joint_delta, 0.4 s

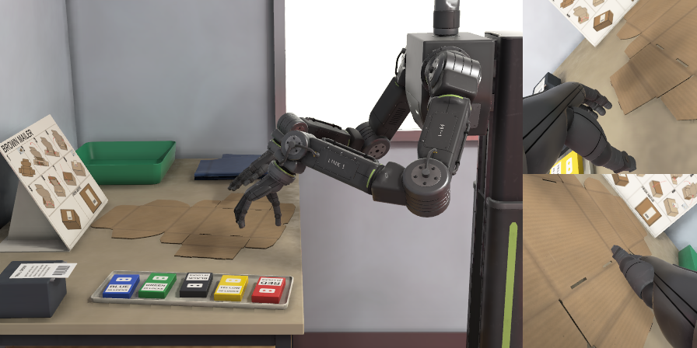R joints 21 24 -31 106 15 -79 27, 522 -142 845, -3 -3 -100, 99 13 -4, 24, tips 46 87 63, 22 119 84, 3 128 86, -15 122 82, -34 103 72. L joints 18 48 -23 113 35 -74 31, 510 277 892, -2 0 -100, -100 5 2, 68, tips 13 1 105, 18 -81 106, 3 -79 105, -10 -79 102, -24 -80 90. Torso joints 748. Base. Camera 437 1910 1425, 4 -97 -25, -100 -4 -2

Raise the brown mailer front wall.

R604636450436764556305501t500500500i500502497m500499501r500499500l500500501 L695391387270535537379490t500491500i500506500m500503500r500502500l500501500 B500500500
